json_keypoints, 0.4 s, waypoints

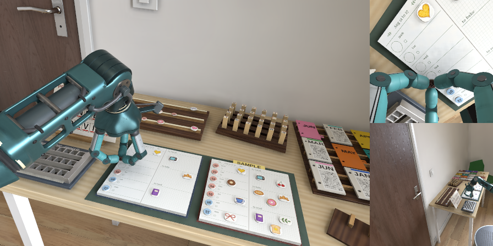R 362 -88 27, 0 0 -100, -98 -21 0, 10, tips 0 -13 136, 12 7 136, -12 7 136. Base. Camera -62 -282 410, 85 11 -51, 18 -98 8
{"arm": {"points": [361.5, -87.9, 147.1, 376.3, -85.0, 27.1, 347.0, -91.2, 27.1], "thumb": [0.0, -12.7, 136.3], "index": [11.9, 6.9, 136.4], "middle": [-11.7, 6.7, 136.5]}, "base": [0.0, 0.0, 0.000]}

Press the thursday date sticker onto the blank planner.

{"arm": {"points": [364.0, -87.8, 135.1, 373.4, -85.5, 15.1, 353.9, -90.0, 15.1], "thumb": [0.0, -8.8, 134.2], "index": [5.9, 2.9, 132.4], "middle": [-5.7, 3.8, 132.5]}, "base": [0.4, 0.0, 0.000]}
